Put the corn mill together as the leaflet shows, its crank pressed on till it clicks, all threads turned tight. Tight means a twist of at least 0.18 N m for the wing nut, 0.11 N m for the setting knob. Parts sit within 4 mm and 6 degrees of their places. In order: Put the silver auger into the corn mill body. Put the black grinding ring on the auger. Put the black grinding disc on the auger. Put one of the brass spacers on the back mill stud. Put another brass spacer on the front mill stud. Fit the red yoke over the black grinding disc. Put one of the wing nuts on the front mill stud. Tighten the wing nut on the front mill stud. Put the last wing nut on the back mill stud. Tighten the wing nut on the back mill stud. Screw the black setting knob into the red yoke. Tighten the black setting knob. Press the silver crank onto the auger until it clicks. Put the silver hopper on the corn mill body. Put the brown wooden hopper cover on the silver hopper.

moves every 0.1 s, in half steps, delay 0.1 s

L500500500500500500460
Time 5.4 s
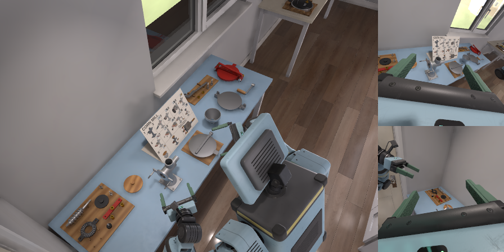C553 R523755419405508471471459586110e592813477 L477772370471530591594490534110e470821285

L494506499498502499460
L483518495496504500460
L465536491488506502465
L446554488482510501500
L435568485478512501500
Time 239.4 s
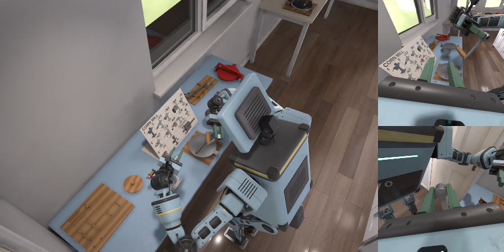C553 R531801454505523403409461486025e593811547 L477798435534521592588527461031e488819323

B495524511
B495521510
B496519509
B496516508
B497513506
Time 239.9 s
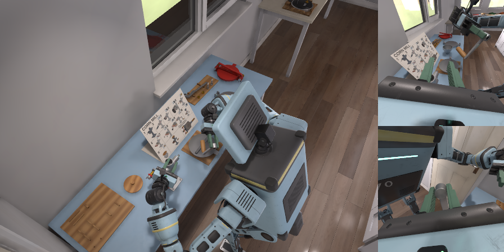C553 R524801440509523403410461483025e582811535 L471798419530521593590527465031e487819307

B498510505
B499508504
B499505502
hold
hold
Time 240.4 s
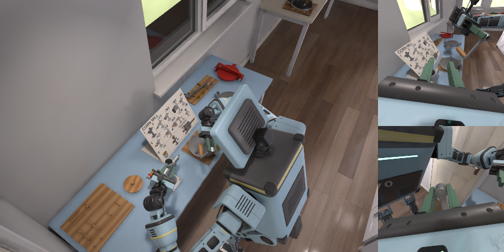C553 R522801435510523403410461481025e578811530 L469798414529521593590527466031e486819300

hold
hold
hold
hold
hold
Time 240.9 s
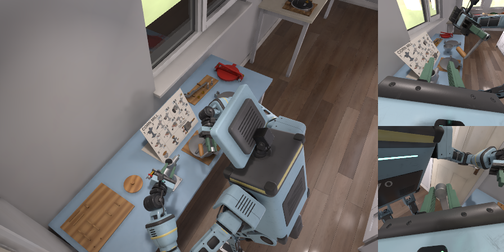C553 R522801435510523403410461481025e578811530 L469798414529521593590527466031e486819300

hold
R493510506499504497500
R485524515496510494500
R471540527491518492500
R458552537489524489500
R449560539488528486500
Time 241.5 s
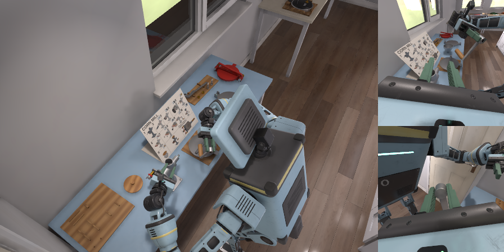C553 R519806438504519402407464489025e581815531 L469798414529521593590527466031e486819300

R445562542488530486500
R443564541488532486500
R443564543488532486500e524534499
R444564544487532486500e519532495
R444564545487532486500
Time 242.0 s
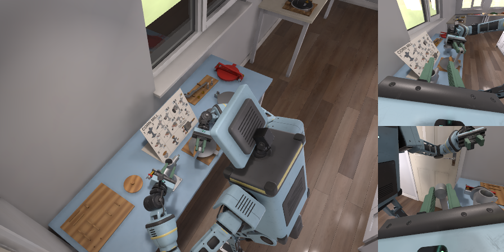C553 R506821448481510402404475516025e588826530 L469798414529521593590527466031e486819300

R442564545488532486500
R441564542488530486500
R441560540488530486500
R444558539488528486500
R459544530491522490500
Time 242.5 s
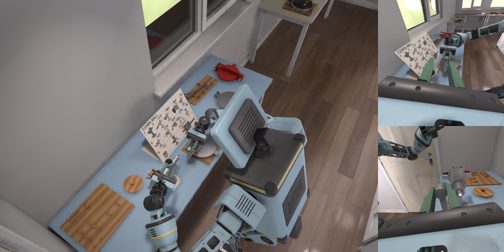C553 R489841462453503412412492547025e590836527 L469798414529521593590527466031e486819300

R473528521494514493500
R487512510
R496504500501502498500
hold
hold
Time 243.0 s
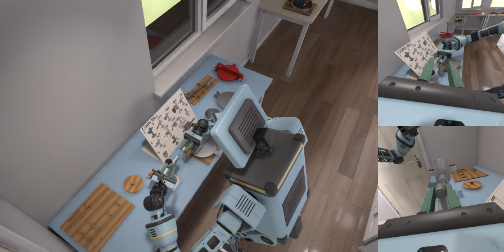C553 R482848467443502418418500557025e590840524 L469798414529521593590527466031e486819300

R502498501
hold
hold
hold
R493504495498500499500
R485510489498498499500
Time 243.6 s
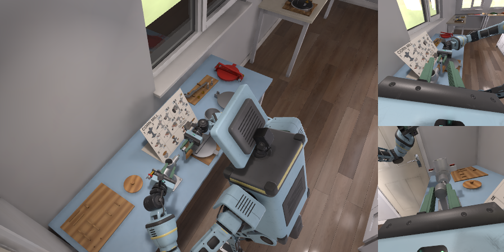C553 R482848467443502418418500557025e590840524 L469798414529521593590527466031e486819300

R478514484498498499500
R477512482498498499500
R482508481
R487504484
R491502490
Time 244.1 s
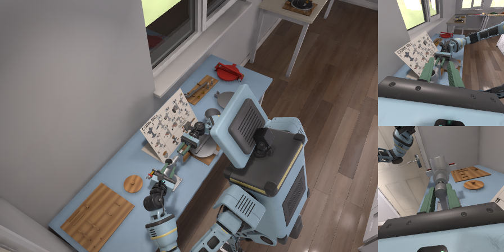C553 R478850463444501417417501556025e584842520 L469798414529521593590527466031e486819300

R494500493
hold
hold
hold
R499498497
R496498494
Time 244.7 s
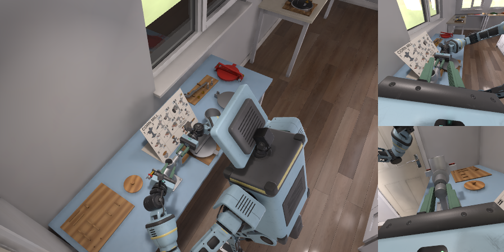C553 R476851461444501417417501556025e583842519 L469798414529521593590527466031e486819300

R492498488
R489498485
R490500483
R492500483
R492500488498500499500e489496495
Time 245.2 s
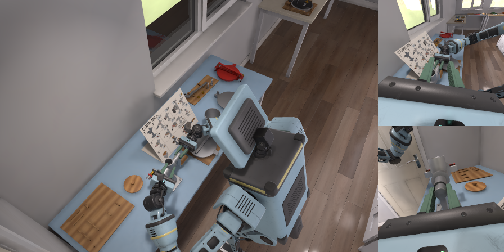C553 R474851458444501417417501556025e580842517 L469798414529521593590527466031e486819300

R491498485
R489498485
R488498482
hold
hold
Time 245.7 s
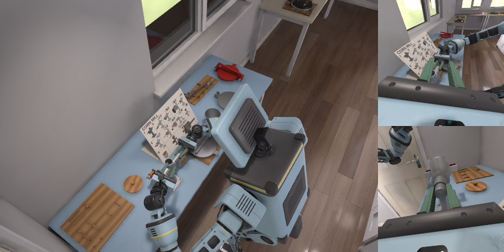C553 R474851457444501417417502556025e579842517 L470798414529521593590527466031e486819300

R492498488
R495498491
R499498497
R500498500
R500498500
R500498500
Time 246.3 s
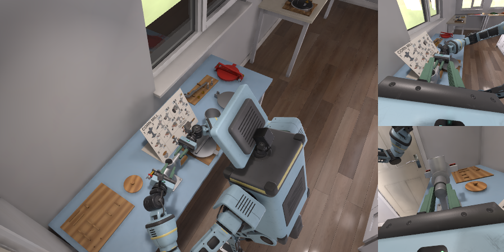C553 R474851457444501417417502556025e580842517 L469798414529521593590527466031e486819300

hold
hold
hold
hold
R501498503
hold
hold
R501496503499500502520
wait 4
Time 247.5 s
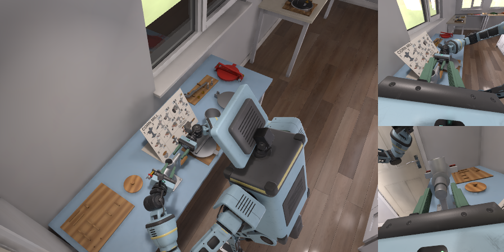C553 R474850458444500417417501556045e580842518 L470798414529521593590527466031e486819300

hold
hold
hold
R501502498
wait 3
R505500509
R512502518
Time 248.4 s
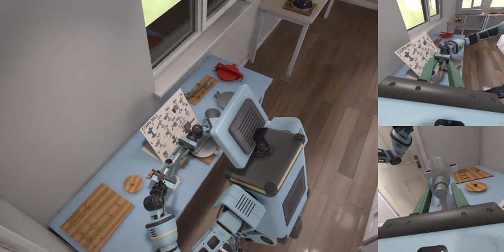C553 R474851458444500417417501556045e580842517 L470798414529521593590527466031e486819300

R525502539502502496500
R537502557505506493500
R545504578509512489500
R552508587513516484500
R555510591515520480500e579442560
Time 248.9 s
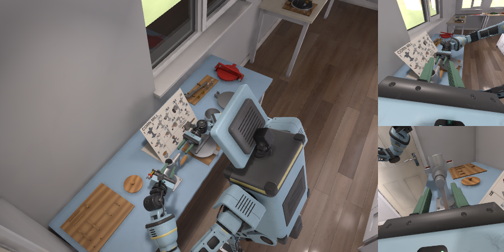C553 R482851470441506420420503560045e590839525 L469798414529521593590527466031e486819300

R557510590517522477500
R560510589517524475500
R563508588517524475500
R566512585515524476500
R569510584515526476500
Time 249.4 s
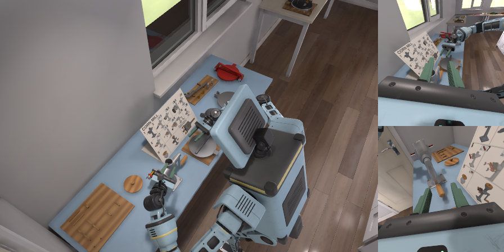C553 R498854494429531437436509576045e612821538 L470798414529521593590527466031e486819300

R571510583515528476500
R571506583514528478500
R574508582513528480500e571440498
R576506581513528480500e573446492
R576504581513530480500
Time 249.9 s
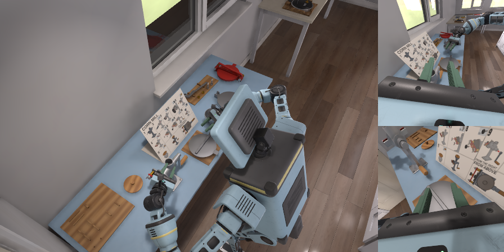C553 R517856516425553461459509591045e632804540 L470798414529521593590527466031e486819300

R576506581513530480500
R575502580514530482500
R571504574513528486500
R553502555509522489500
R534500536506516492500
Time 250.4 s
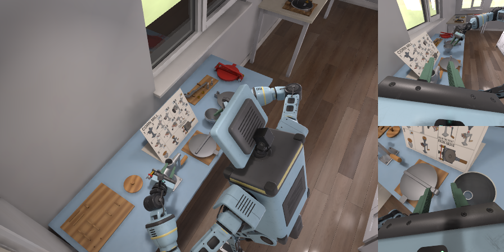C553 R536857535427567486484503599045e651799535 L470798414529521593590527466031e486819300

R516500520
hold
hold
hold
R494508498500500500485
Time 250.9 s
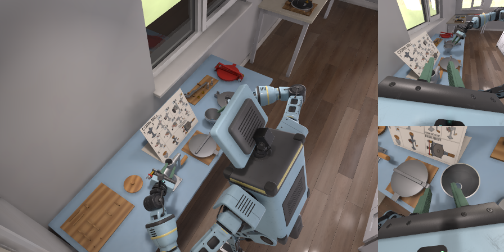C553 R543857542430571495494500600045e655799533 L469798414529521593590527466031e486819300

R488516497
R480530496
R475540498
R471544496
R471544496
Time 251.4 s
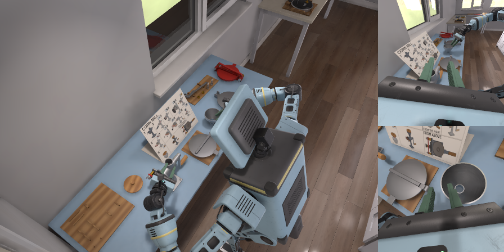C553 R538864542430571495494500600030e650800536 L470798414529521593590527466031e486819300

R476536496
R479526498e467498510
R487514499e478498506
R491506501
hold
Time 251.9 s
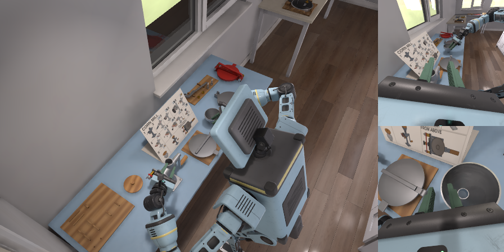C553 R532871541429571495493500600030e641801539 L469798414529521593590527466031e486819300

hold
hold
R500500500500500500470
hold
hold
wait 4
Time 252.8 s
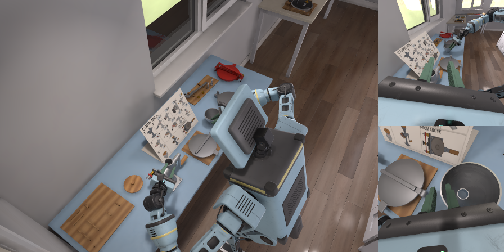C553 R532872541430571496494500600015e641801539 L470798414529521593590527466031e486819300

hold
hold
hold
R500492500
R500482500
R498460499502498501500
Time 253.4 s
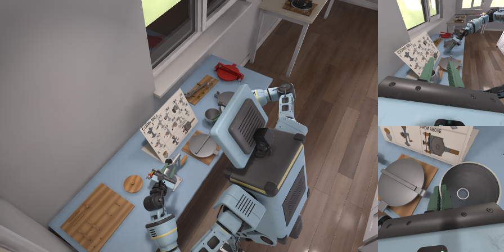C553 R532872541430571495494500600005e641801539 L469798414529521593590527466031e486819300

R496444494
R490434478502494501500
R481434459502488501500
R470440439500482500500
R461446424500476500500e461480509
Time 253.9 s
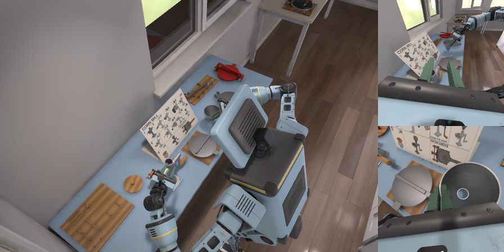C553 R530858536430571492489500599005e643798538 L470798414529521593590527466031e486819300

R457450417500474500500e454476511
R458450415502476501500e450476509
R460452415503476499500e442480508
R460448415502474501500e441476505
R460450415500474500500e436474503
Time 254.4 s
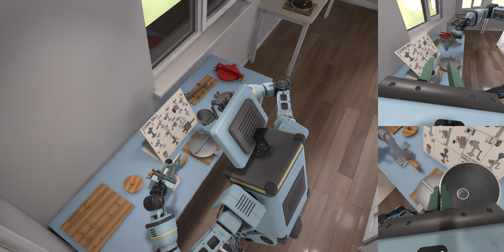C553 R520845517433571479470500595005e630792541 L469798414529521593590527466031e486819300

R459446417500476500500e433472500
R461454418500476500500e430474496
R459448417501476503500
R459452417500476500500
R459448417500474500500
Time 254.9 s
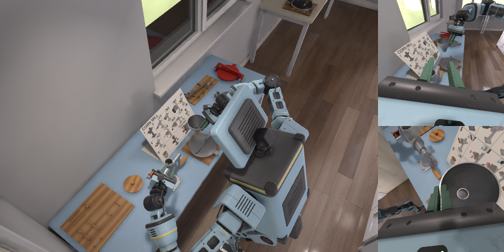C553 R508831492441572463447500585005e612785540 L469798414529521593590527466031e486819300

R461450418500474500500
R462450416500476500500
R462448416499476502500e420476468
R461448418501476503500e425476466
R461452423502476501500e429480463
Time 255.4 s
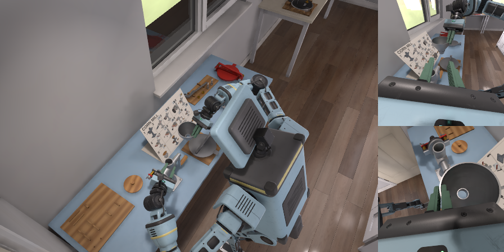C553 R498819472451572451430501571005e591780535 L469798414529521593590527466031e486819300

R465456429500478500500e432484460
R473462445499484502500
R484480467499490502500
R492490483
hold
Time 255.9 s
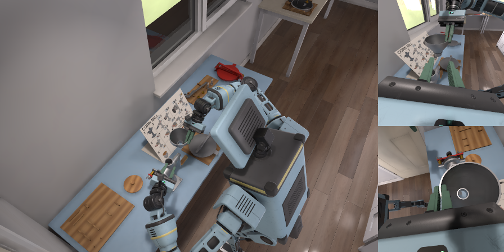C553 R489808454461572443418501557005e575776526 L469798414529521593590527466031e486819300

hold
hold
hold
R493500491502500501500
R483500478
R470500459
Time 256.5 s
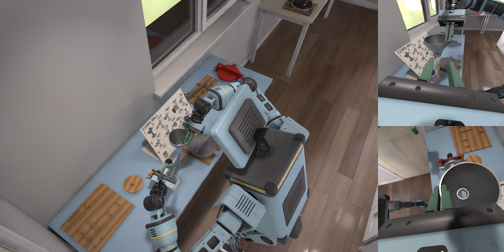C553 R488807452462572442417501556005e574776525 L470798414529521593590527466031e486819300

R461502444
R454502435
R454504435
R461512444
R470518459
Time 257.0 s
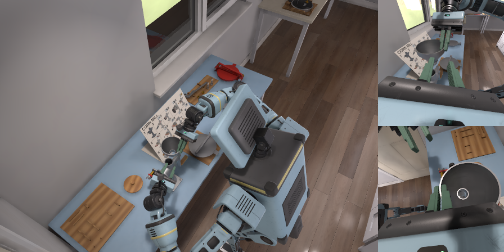C553 R477808438462572442417501556005e561775514 L469798414529521593590527466031e486819300

R482522477
R491522490
R498520499
R500516500e500498500
R500510500e502496501
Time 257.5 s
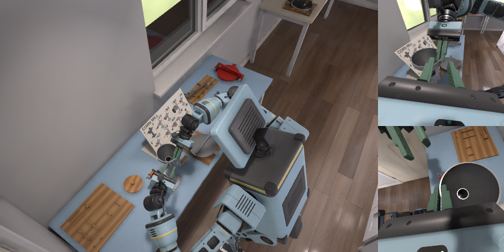C553 R472813431462572442417501556005e556777509 L469798414529521593590527466031e486819300

R500506500
hold
hold
hold
hold
hold
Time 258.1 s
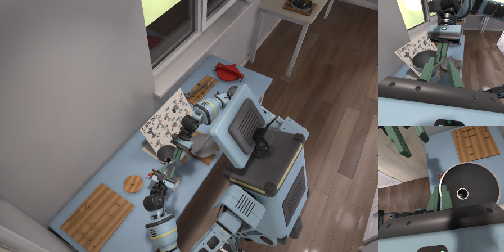C553 R472816431462572442417501556005e556777509 L469798414529521593590527466031e486819300

R501498503
R501498503502502501500
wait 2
R501504503
R501510503
R499516502
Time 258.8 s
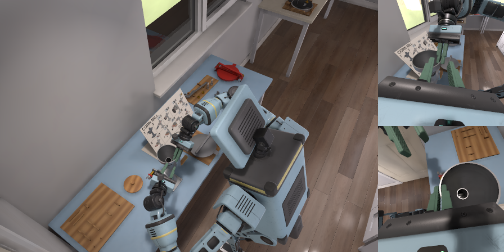C553 R473816431461572442417500556005e556777509 L469798414529521593590527466031e486819300

R499516502
R500512500
R500508500
hold
hold
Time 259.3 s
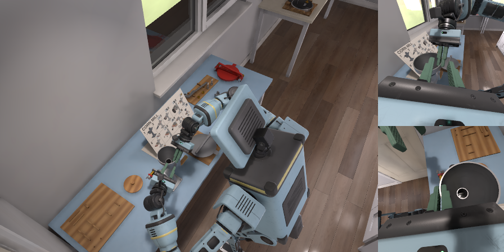C553 R473819431461572443418500557005e556778509 L470798414529521593590527466031e486819300

hold
R500500500
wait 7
R500500500500500500525
R500502500
R499504502
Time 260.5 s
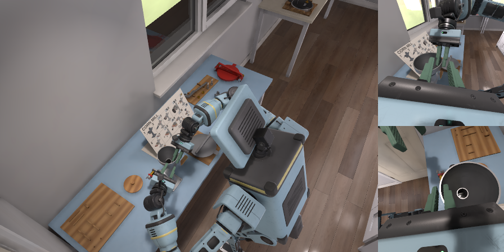C553 R473819431461572443418500557013e556778509 L470798414529521593590527466031e486819300

hold
hold
hold
R504494506 L485508500498498499515
R510484513 L466516503496496498500
R517470527502500501500 L439530504494494498500
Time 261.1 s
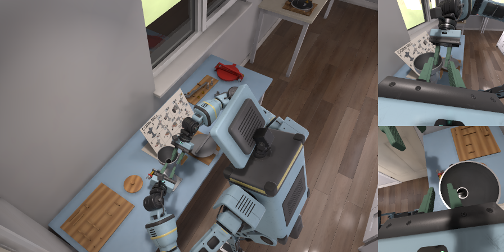C553 R473819432461572443418500557030e556779510 L468799414528522593590526466041e486819301

R528458540507498503500 L419542507491490496500
R538448558514498508500 L405550509489488495500
R547446568520500513500 L402552510486486496500
R551450578527500518500 L402558515486486496500
R553458584529498519500e581454539 L403560517485484496500
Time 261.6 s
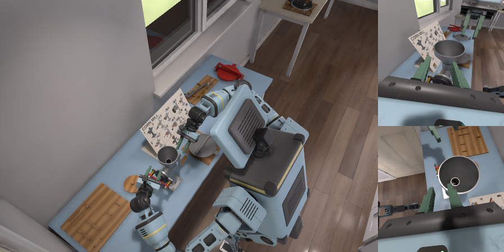C553 R481808444457575450418490556030e567771518 L447810416521528594594521473046e480823309

R553464586529498519500 L406566521483482493500
R554468588529500519500 L410570522483480493500
R553474590527500518500 L416576523481478494500
R554478593525498517500 L423582523479476493500
R554482593523498517500e592506533 L433590526477474492500
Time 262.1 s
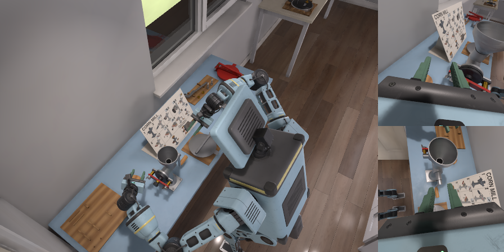C553 R496798467443577470422461549030e590763528 L422828422508541591598512486046e473827323

R554486593522500514500e594510529 L441596525475472492500
R554488593520500513500e594518525 L454602522475472492500
R556492593520500513500 L467608516475472492500
R558496592519500512500 L483610514475472492500
R557494590519500512500 L492598509478474495500
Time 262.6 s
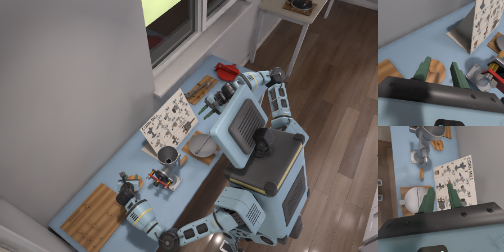C553 R511794492433573484428442538030e615767536 L408854428492560580600502508046e471831335

R557498585518500510500 L498576504483480495500
R554498577514500508500e581536500 L502552501488488497500
R540498559510500507500 L502526501494494498500
R525500539507500505500 L501510498498498499500
R511500520
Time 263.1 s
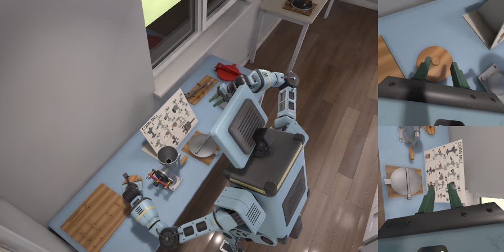C553 R526793513426567494434431529030e637778537 L407872430484571569597500523046e471834338

L500500500
R500500500
hold
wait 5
L497510497
L493520495
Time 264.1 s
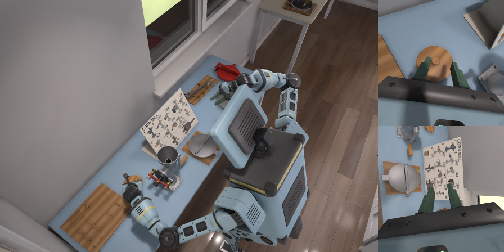C553 R527793516426567495435430528030e639779537 L407872430484571569597500523046e471834338

R498502499 L489532500
L486538507
L488540517
L491534522
L494524524
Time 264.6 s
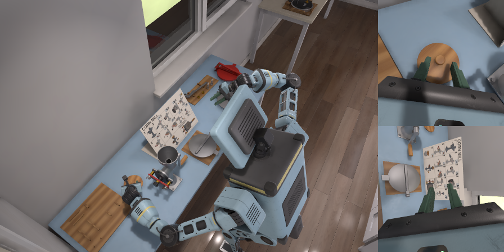C553 R527794516426567495435430528030e639779537 L404880431484571569597500523046e472837342

L495518517
L495512511
L499506506
L499502502
hold
